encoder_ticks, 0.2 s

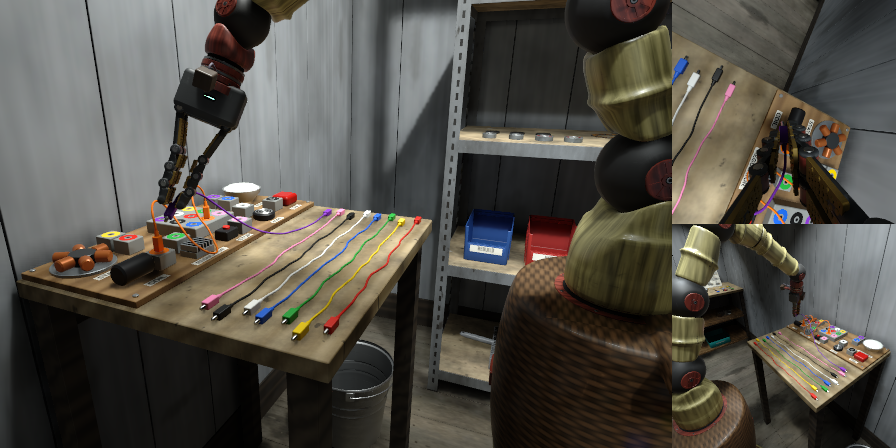R joints -13 20 4 98 28 41 55, 668 234 143, 24 37 -90, 83 40 39, 11. Torso joints 78. Base. Camera 191 737 310, 37 -87 -31, -92 -39 0
1902,2280,2099,3161,2365,2513,2679,11,78,0,0,2048

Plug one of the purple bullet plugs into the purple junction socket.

1894,2294,2077,3120,2230,2527,2725,0,78,0,0,2048
